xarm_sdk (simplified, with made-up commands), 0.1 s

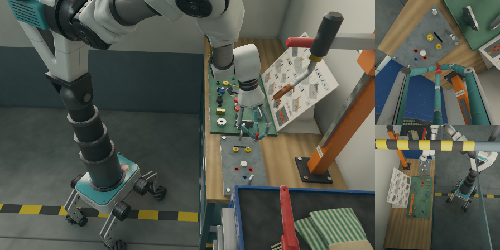R 217 -661 926, 1 -33 -94, 72 -65 24, 10, tips 0 -9 198, 11 7 199, -10 7 199. Base. Camera -412 -741 1583, 60 35 -72, 52 -86 2
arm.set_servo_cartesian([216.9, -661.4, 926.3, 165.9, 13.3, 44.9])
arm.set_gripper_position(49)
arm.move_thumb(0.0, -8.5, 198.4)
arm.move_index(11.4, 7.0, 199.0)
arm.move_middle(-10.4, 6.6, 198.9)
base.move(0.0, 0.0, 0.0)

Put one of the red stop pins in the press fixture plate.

arm.set_servo_cartesian([168.1, -685.7, 896.1, 167.4, 13.4, 47.3])
arm.set_gripper_position(0)
arm.move_thumb(0.0, 4.6, 193.4)
arm.move_index(-10.4, -5.0, 189.1)
arm.move_middle(9.6, -4.2, 190.0)
base.move(0.0, -0.1, 0.0)
